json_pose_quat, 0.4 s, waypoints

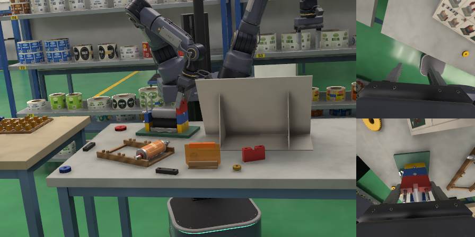R 425 -188 138, -19 -29 -94, 84 -54 0, 75. L 426 374 324, 0 0 -100, 0 -100 0, 70. Base. Camera 2252 -457 565, -96 13 -26, 15 98 -8
{"right": {"position": [0.425, -0.188, 0.138], "rotation": [0.084, 0.863, 0.474, -0.154], "gripper": 0.075}, "left": {"position": [0.426, 0.374, 0.324], "rotation": [0.001, -1.000, 0.000, 0.001], "gripper": 0.070}, "base": [0.000, 0.000, 0.000]}

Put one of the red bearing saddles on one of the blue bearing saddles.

{"right": {"position": [0.426, -0.187, 0.137], "rotation": [0.084, 0.863, 0.474, -0.153], "gripper": 0.088}}
